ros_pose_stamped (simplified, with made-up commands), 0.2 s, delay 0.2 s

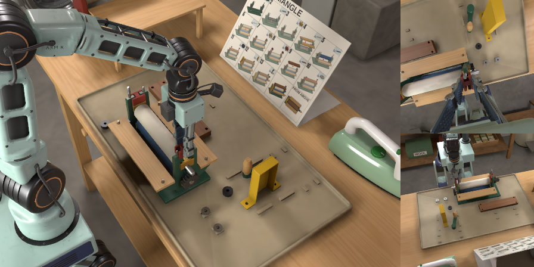R 390 -38 198, 0 1 -100, -1 -100 -1, 25. Base. Camera -9 -695 1112, 37 55 -75, 83 -56 0
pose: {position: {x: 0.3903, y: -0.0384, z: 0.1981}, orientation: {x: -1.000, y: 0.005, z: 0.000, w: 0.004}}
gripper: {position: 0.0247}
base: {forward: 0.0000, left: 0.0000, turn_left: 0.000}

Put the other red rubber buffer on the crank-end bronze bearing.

pose: {position: {x: 0.3908, y: -0.0387, z: 0.1901}, orientation: {x: -1.000, y: 0.002, z: 0.000, w: 0.000}}
gripper: {position: 0.0019}
base: {forward: -0.0001, left: 0.0001, turn_left: 0.000}
